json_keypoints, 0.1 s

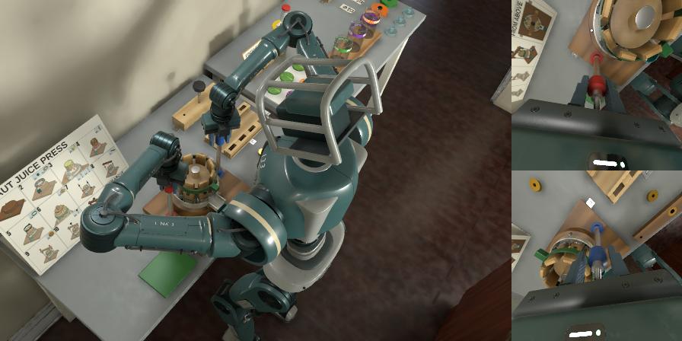R 362 -81 216, 1 0 -100, -57 -82 0, 40. L 362 154 217, 0 -1 -100, -91 -41 0, 29. Base. Camera -175 659 1395, 26 -50 -82, -80 -59 11
{"right": {"points": [361.6, -80.7, 335.8, 379.4, -56.3, 215.8, 345.2, -106.0, 215.8]}, "left": {"points": [361.8, 154.6, 336.8, 339.6, 143.6, 216.9, 384.6, 163.6, 216.8]}, "base": [0.0, 0.0, 0.000]}

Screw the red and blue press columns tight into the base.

{"right": {"points": [361.5, -81.2, 335.8, 365.5, -51.2, 215.8, 359.1, -111.2, 215.8]}, "left": {"points": [362.0, 153.8, 335.8, 343.4, 155.1, 215.7, 382.6, 152.0, 216.0]}, "base": [-0.1, 0.0, 0.000]}
